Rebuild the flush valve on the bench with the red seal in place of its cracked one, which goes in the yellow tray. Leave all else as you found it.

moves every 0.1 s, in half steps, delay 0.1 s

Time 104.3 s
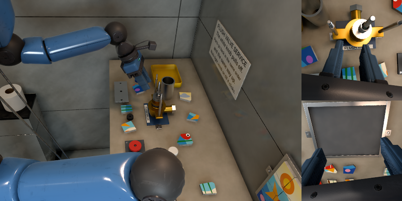C543 R508632294500600500471500596094e432596303 L509645425549587498494501400030e404596403

L551524492497496499500
L530514498
L513506499500500500477
L503504501
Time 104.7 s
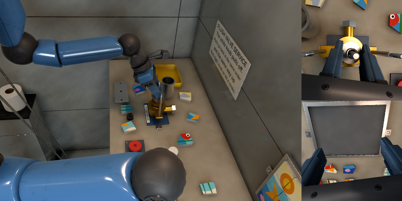C543 R508632294500600500471500596094e432596303 L520650421550587499499500400030e412597406

L501500502
hold
hold
hold
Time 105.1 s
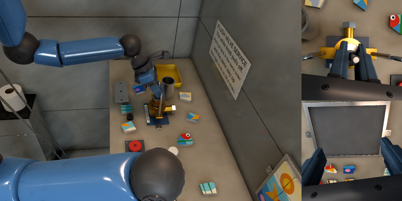C543 R508632294500600500471500596094e432596303 L520650422550587500499500400016e413597406

hold
hold
L499496498
L499488498
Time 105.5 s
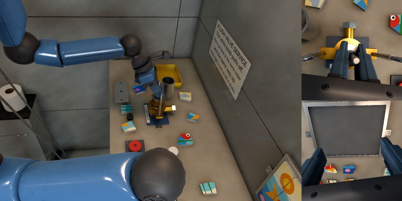C543 R508632294500600500471500596094e432596303 L520650422550587499499500400016e413597406

L500464500
L500438500
L500424500
L498424501
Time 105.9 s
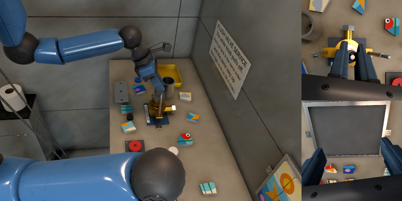C543 R508632294500600500471500596094e432596303 L520638421550587500499500400016e413597406

L486448504500504500500
L469482509500510500500
L447520514501518502500
L432548520501522502500
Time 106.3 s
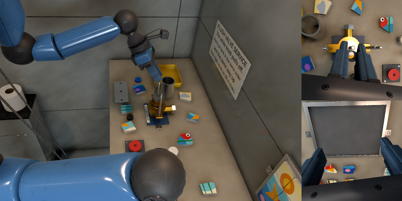C543 R508632294500600500471500596094e432596303 L515632423550587497494500400016e411597406

L430566523500524500500
L435576525500526500500
L452584531501526502500
L474590537501526502500
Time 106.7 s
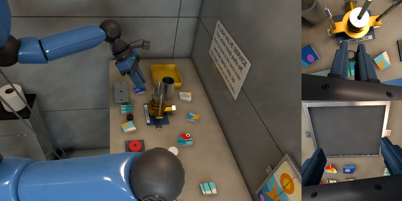C543 R508631294500600500471500596094e432596303 L500650429547587486472500404016e401596401

L498592542500526500500
L513588542499524498500
L516576532499518498500
L510562519502512499500
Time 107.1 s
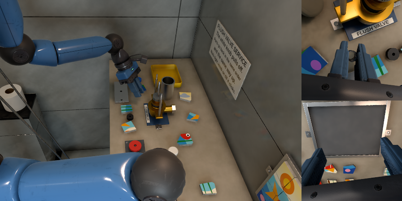C543 R508632294500600500471500596094e432596303 L501669437545586477456499410016e412597406

L503542507
L498522501500500500514
L498508501500500500500
L500502500
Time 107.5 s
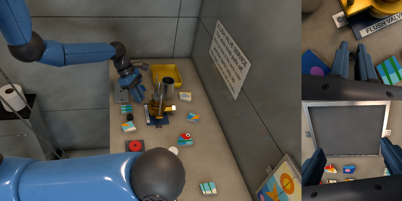C543 R508632294500600500471500596094e432596303 L501676439544587477454500411016e415596409

hold
hold
L500500500
L500500500
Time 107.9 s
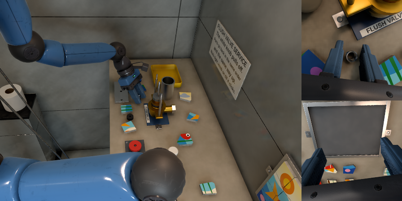C543 R508632294500600500471500596094e432596303 L502676439544587477454500411030e415596409

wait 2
L500484500
L500464500500496500522
L500438496501486502500
L502418488501474502500
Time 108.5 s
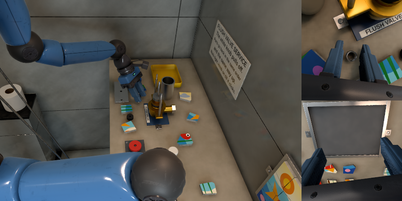C543 R508632294500600500471500596094e432596303 L502672439544587477455500411030e414596408

L504412479501468502500
L506418469500466500500
L511434454500464500500
L517454443499466498500
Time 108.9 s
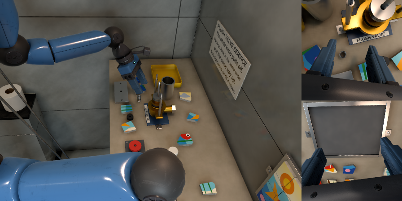C543 R508632294500600500471500596094e432596303 L503652433548587490479500402052e403596402

L538480445499472498500
L559506455499480498500
L564522473499490498500
L556526489499496498500
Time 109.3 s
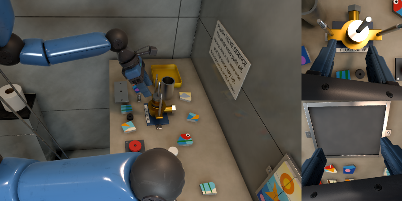C543 R508632294500600500471500596094e432596303 L512650422550587500498501400052e407596405

L538520497
L520512500500500500475
L507504501
L502500499
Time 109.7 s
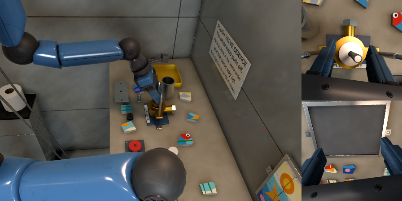C543 R508632294500600500471500596094e432596303 L520654422550587500499500400052e412597406

hold
hold
hold
hold
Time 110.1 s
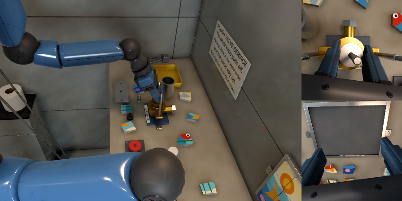C543 R508632294500600500471500596094e432596303 L520654421550587500499500400038e412597406

hold
L500490500
L500478500
L500452500
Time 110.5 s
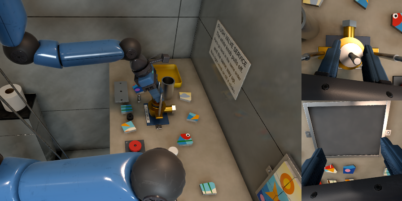C543 R508632294500600500471500596094e432596303 L520652421550587500499500400038e412597406

L500426500
L500414500
L503416497
L513432479498504501500
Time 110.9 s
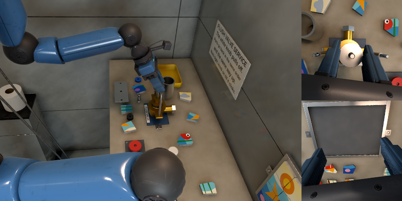C543 R508632294500600500471500596094e432596303 L520636421550587500499501400038e413597406

L525452457498510501500
L541474433501516502500
L553492415501518502500
L555512409499520503500
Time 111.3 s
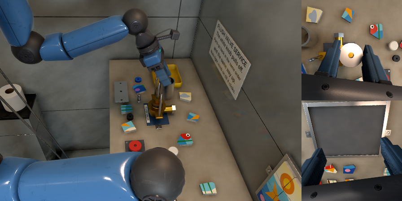C543 R508632294500600500471500596094e432596303 L525627413549587497492500400038e419596406

L551528411498522501500
L547542417499522498500
L545556422499522498500
L541566428499522498500
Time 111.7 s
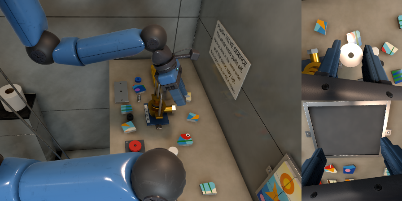C543 R508632294500600500471500596094e432596303 L538634391547587488475500403038e433594403

L537574434499520498500
L535582439497518499500
L531586445499516498500
L525592457499514498500
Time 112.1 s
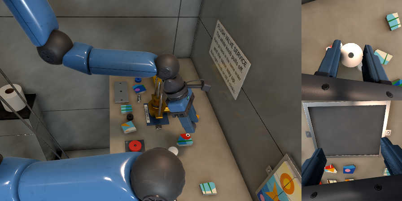C543 R508632294500600500471500596094e432596303 L546649378545587481462500407038e440591401

L518596466499512498500
L511586480
L504570494499502498500
L500546500
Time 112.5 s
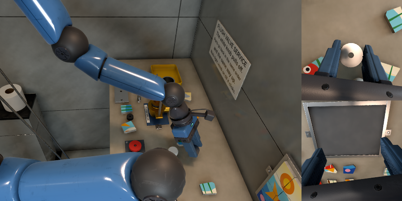C543 R508632294500600500471500596094e432596303 L550669370544587477454500411038e453586397

L499524503500500500514
L499510503
L498506501
hold
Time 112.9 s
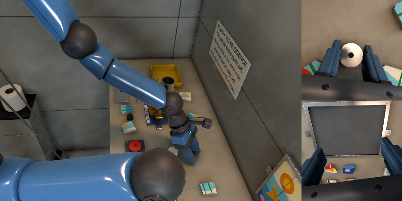C543 R508632294500600500471500596094e432596303 L550676370544587477454500411048e458582396

hold
hold
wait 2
L493486503
L486472508
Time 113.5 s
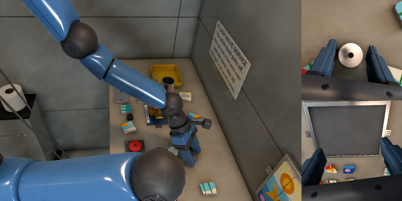C543 R508632294500600500471500596094e432596303 L550676370544587477454500411052e456584396

L474454515
L465440519
L454432524500498500500
L447426529500496500493
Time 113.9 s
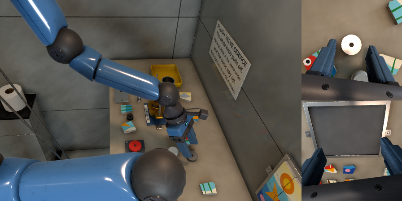C543 R508632294500600500471500596094e432596303 L545667373544587477454500411052e445590399

L441430534501494502500
L436438538501492502500
L427450544501488502500
L421466549501484502500
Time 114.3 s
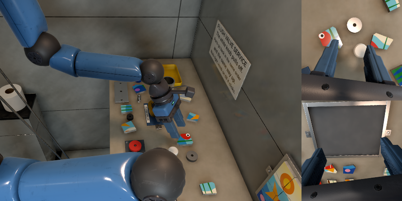C543 R508632294500600500471500596094e432596303 L532651380545587479458500409045e427595403

L419484556501480502500
L422496561500476500500
L428504570500474500500
L438506580500474500500
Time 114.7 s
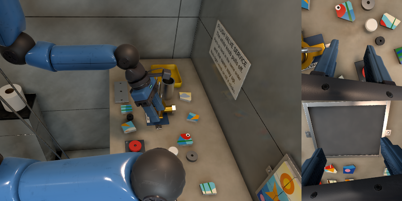C543 R508632294500600500471500596094e432596303 L515646392547587486472500404045e407597406

L461506588500476500500
L486508595500476500500
L517518586502480499500
L546532567502484499500
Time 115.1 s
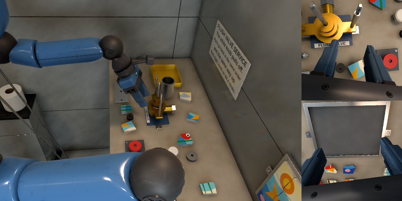C543 R508632294500600500471500596094e432596303 L505648411549587495491499400045e398596404

L559534542
L555530518500496500500
L541522504
L522512500502498499475
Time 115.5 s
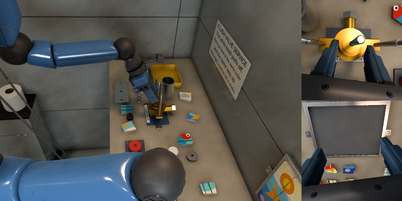C543 R508632294500600500471500596094e432596303 L516655421550587499499500400045e409597405

L508506499
L504502500
hold
hold
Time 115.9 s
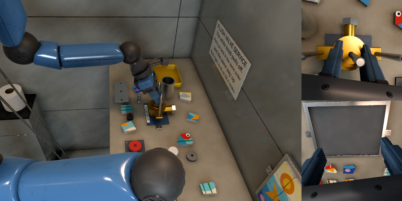C543 R508632294500600500471500596094e432596303 L520657421550587500500500400031e413597406

hold
hold
hold
L500498500
L500492500
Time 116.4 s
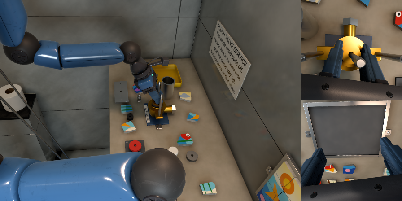C543 R508632294500600500471500596094e432596303 L520657422550587500500500400031e413597406

L500468500
L502444499
L502424499
L500412500
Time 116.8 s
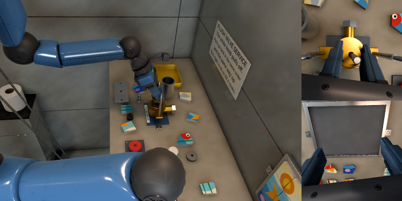C543 R508632294500600500471500596094e432596303 L520650422549587500499500400031e412597406

L500412500
L500420496500502500500
L503432477498506501500
L506444454498510501500
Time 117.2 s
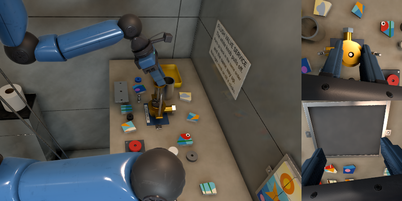C543 R508632294500600500471500596094e432596303 L520630421550587500498501400031e414596406

L507460430500514500500
L509478414500520500500
L509516414500522500500
L508554421500522500500
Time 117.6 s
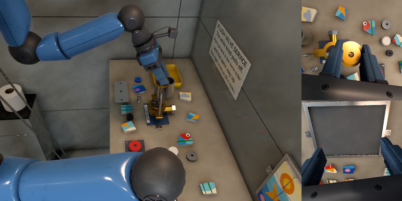C543 R508632294500600500471500596094e432596303 L521623407549587494488500401031e417596406

L505580435497520499500
L502594449497516499500
L500602463500512500500
L500604474500510500500
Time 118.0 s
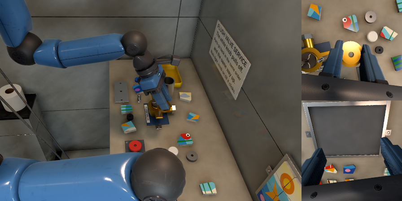C543 R508632294500600500471500596094e432596303 L523642391548587486473500404031e416596405

L501606482499506498500
L500604489499504498500
L498590494
L497572499
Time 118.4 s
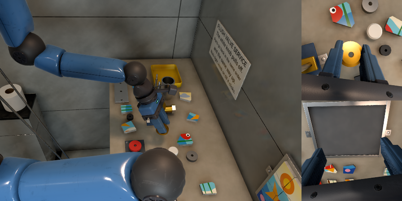C543 R508632294500600500471500596094e432596303 L523662387547587484468500405031e417596405

L498548501
L499526503500500500514
L498512501
L498504501
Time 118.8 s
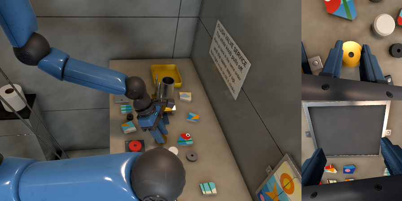C543 R508632294500600500471500596094e432596303 L523674387547587484468500405031e421596404

hold
hold
hold
hold
hold
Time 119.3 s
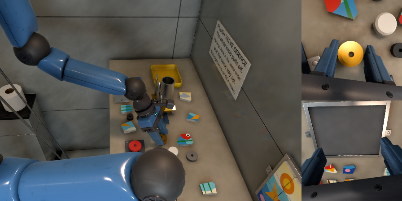C543 R508632294500600500471500596094e432596303 L523674387547587484468500405045e421596404

L491486504
L480470509500500500512
L460452519500496500500
L444440532500492500500
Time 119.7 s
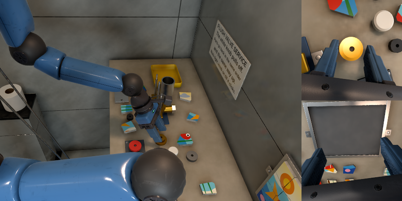C543 R508632294500600500471500596094e432596303 L520669388547587484468500405045e417596405

L429450548501486502500
L426468562501482502500
L448478578500476500500
L482482590500474500500
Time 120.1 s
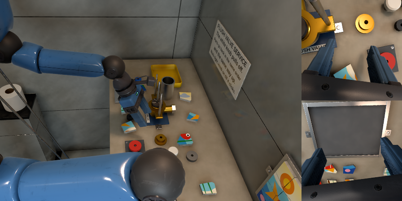C543 R508632294500600500471500596094e432596303 L504659403549587491482500402057e397596405

L524486592500476500500
L555494583502478499500
L566508559502484499500
L560518533
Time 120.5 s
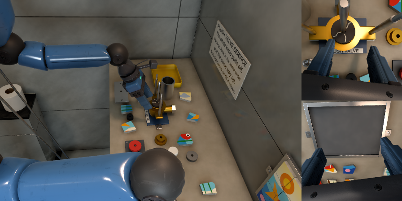C543 R508632294500600500471500596094e432596303 L512658419550587498497500400057e403596404

L541514515
L521508504500498500475
L508504499
L504502498
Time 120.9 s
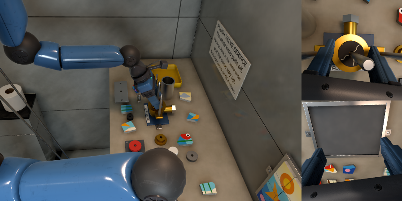C543 R508632294500600500471500596094e432596303 L520661422550587499499500400057e413597406

hold
hold
hold
hold
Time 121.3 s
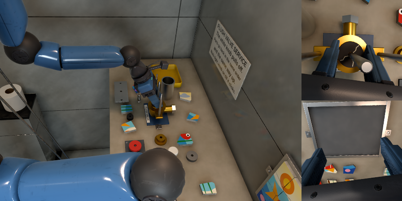C543 R508632294500600500471500596094e432596303 L520661421550587499499500400042e413596406

hold
L500498500
L500490500
L500464500
L502432499
L502408499
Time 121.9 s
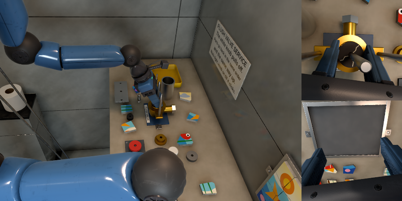C543 R509632294500600500471500596094e432596303 L520659421549587499499499400042e413597406

L497392499
L498392501
L499402503
L503422518
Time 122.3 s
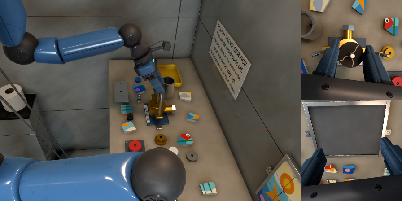C543 R508632294500600500471500596094e432596303 L520637422550587499499500400042e413597406

L506442541
L507472567
L515502587
L518520594
